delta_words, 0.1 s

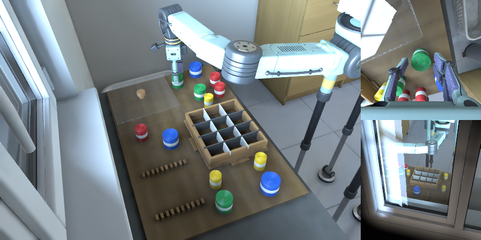R -65 712 978, 0 100 0, 5 0 100, 60. Base. Camera 781, -5 70 71, 100 7 0

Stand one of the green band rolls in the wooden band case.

R up 1 close 26 B500500500
